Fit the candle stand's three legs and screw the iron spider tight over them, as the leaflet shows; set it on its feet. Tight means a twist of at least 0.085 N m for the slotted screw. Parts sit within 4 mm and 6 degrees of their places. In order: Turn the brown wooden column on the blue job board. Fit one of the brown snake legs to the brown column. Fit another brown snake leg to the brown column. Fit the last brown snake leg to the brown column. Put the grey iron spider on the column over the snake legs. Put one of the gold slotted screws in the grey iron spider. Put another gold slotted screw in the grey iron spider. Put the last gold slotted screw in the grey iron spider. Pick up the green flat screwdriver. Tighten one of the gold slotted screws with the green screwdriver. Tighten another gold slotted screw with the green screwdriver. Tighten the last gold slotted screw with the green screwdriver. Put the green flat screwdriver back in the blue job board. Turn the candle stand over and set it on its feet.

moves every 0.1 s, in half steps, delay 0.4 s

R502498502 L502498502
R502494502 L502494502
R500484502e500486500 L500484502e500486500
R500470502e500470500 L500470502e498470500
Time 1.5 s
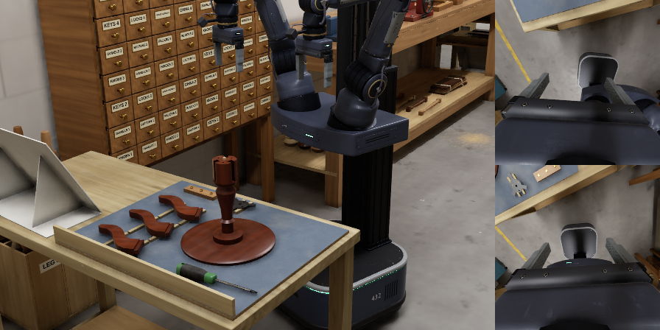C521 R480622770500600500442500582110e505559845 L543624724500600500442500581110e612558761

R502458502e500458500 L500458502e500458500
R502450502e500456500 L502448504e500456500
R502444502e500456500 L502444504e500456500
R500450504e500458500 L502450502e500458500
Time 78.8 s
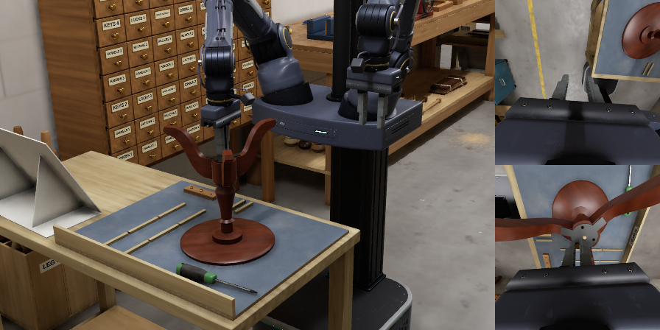C521 R480647645500600500439500421008e479548713 L566618608500600500421500561034e599527671

R502500502500616500500
R502500502500616500500
R502500502500614500500
R502500502500616500500
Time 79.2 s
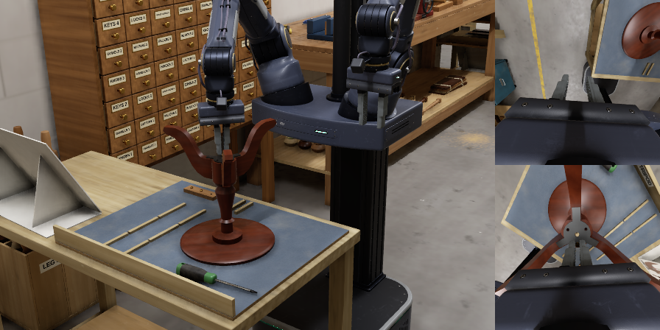C521 R480647645500600500400500493008e486546712 L566619608500600500421500561034e599527671

R502500502500614500500
R502500502500616500500
R502502502500616500500
R502502502500618500500
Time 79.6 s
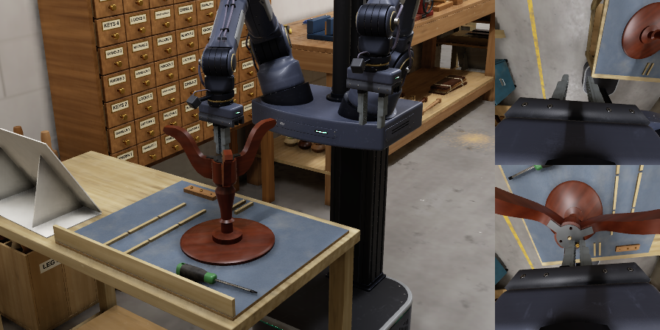C521 R480647645500600500429500570008e494545710 L566618608500600500421500561034e600527671

R502502502500614500500
R502502502500614500500e546512484
R502502502500616500500
R502502502500614500500
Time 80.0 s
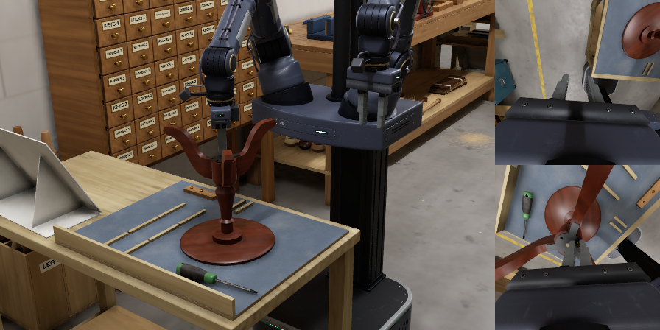C521 R480647645500600500506500600008e502545707 L566618608500600500421500561034e600527671

R502502502500612500500
R502502502500590500500
R502502502500566500500
R502502502500536500500
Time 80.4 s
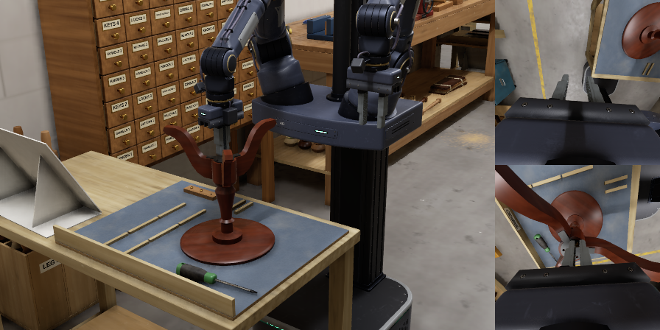C521 R480647645500600500579500561008e511547705 L567618608500600500421500561034e599526671

hold
hold
R500498502500500500500
hold
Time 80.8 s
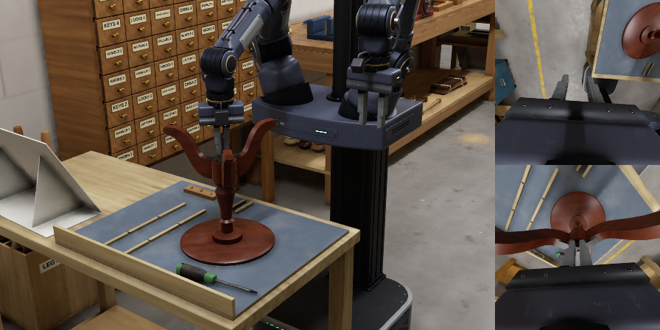C521 R480647645500600500600500506008e517550703 L566619608500600500421500561034e599526671

hold
hold
R500498502500500500500
hold
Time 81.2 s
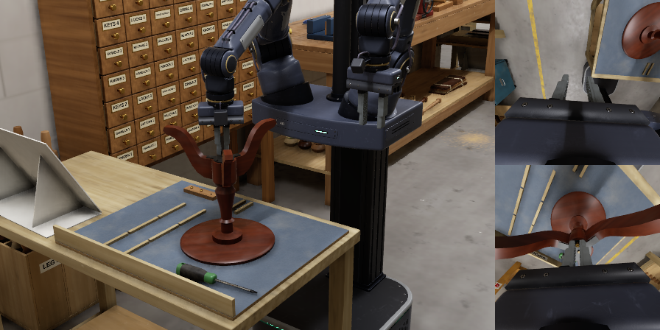C521 R480647645500600501600500503008e518550702 L566619608500600500421500561034e599526671

hold
hold
R500498502498500500514
R500498502500500500509
R500498502500500500500
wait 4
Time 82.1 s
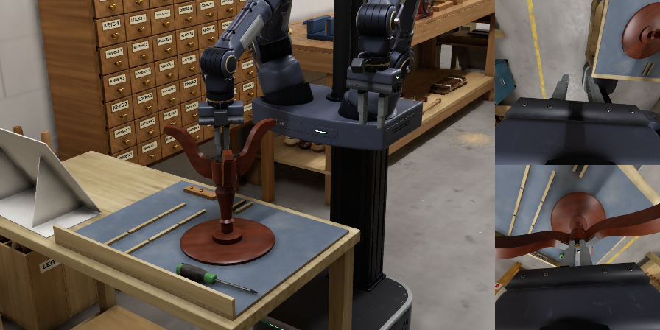C521 R480647645500600501600500503008e518550702 L567618608500600500421500561034e599526671

R500492504500498500500
R500478504
R500454504498498500500
R500430504498498500500
R494430522500490500500
R486448547500476500500
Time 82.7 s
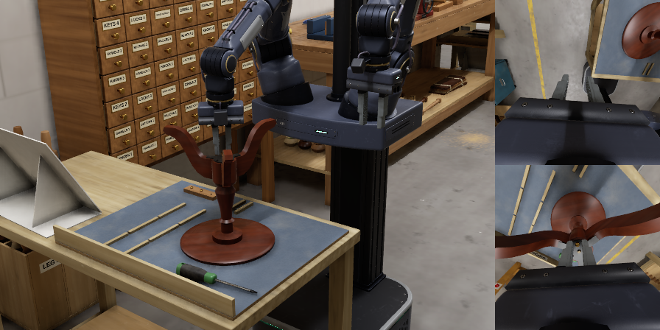C521 R480647645500600501600500503017e518550702 L567619608500600500421500561034e599526671

R477476580500460500500
R468496610500446500500
R461508631502434500500
R458512635502432500500
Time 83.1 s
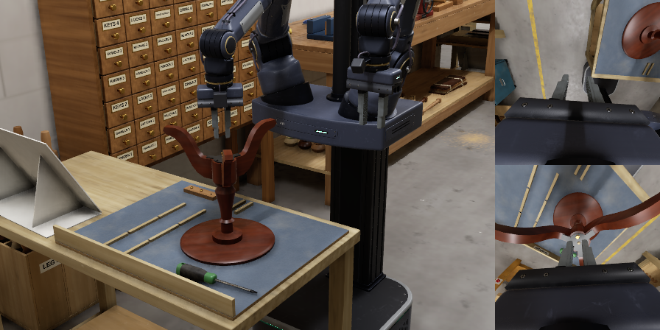C521 R479635647500600500600500507017e518544708 L567619608500600500421500561034e599526671

R458514639500430500500
R460514641500428500500
R460512639500430500500
R458514639502428500500
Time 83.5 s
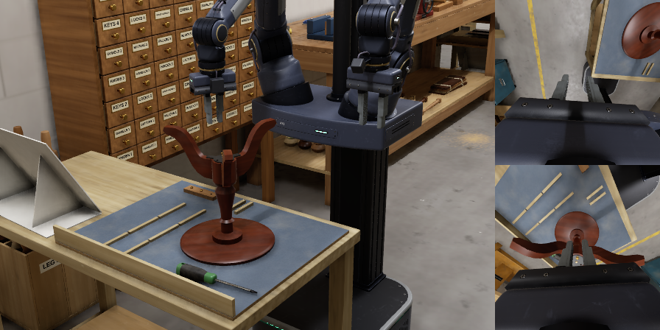C521 R473633668500600500590500543017e512532722 L567618608500600500421500561034e599526671

R463530623502428500500
R472550598502430500500
R480580565502430502500
R489610533500428502500
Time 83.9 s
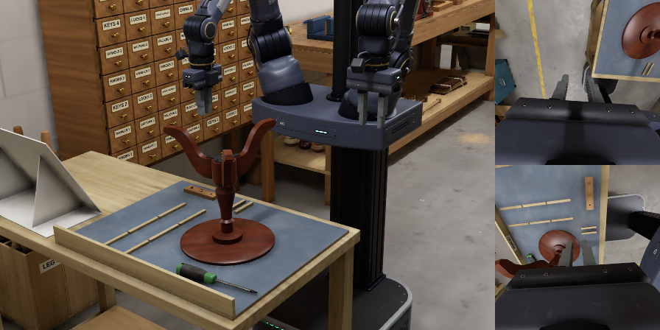C521 R464636696500600499558500582017e500524742 L566618608500600500421500561034e599526671

R497630512500430500500
R499640506500430500500
R500638504500432500500
R500632502500434500500
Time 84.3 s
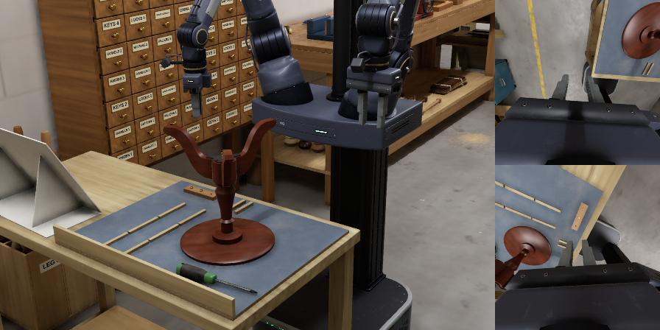C521 R458647717500600500509500600017e489524751 L566618608500600500421500561034e599527671

R500608500498448500500
R502584500498464500500
R502566502498478502500
R500548500
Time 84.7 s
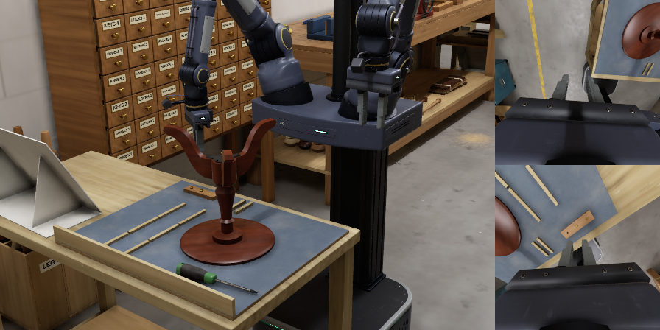C521 R457676719500600501459500591017e469541732 L566618608500600500421500561034e599526671

R500532500
R500516500
hold
R500500502
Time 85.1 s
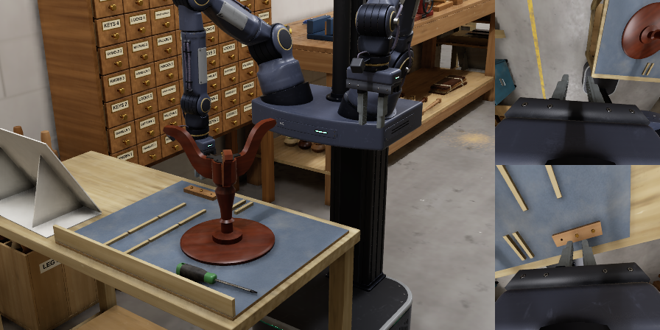C521 R457695719500600500434500575017e459558722 L566618608500600500421500561034e599526671

hold
hold
hold
R502502500
